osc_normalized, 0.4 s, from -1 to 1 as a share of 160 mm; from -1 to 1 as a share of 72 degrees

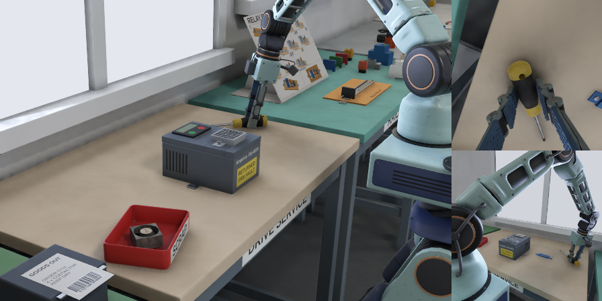R 575 -204 25, 15 15 -98, -69 72 0, 32. Base. Camera -253 1296 593, 48 -80 -36, -85 -53 3

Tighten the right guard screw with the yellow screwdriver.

[0.000, 0.000, 0.032, 0.000, 0.000, 0.000, 0.68, 0.000, 0.000, 0.000]
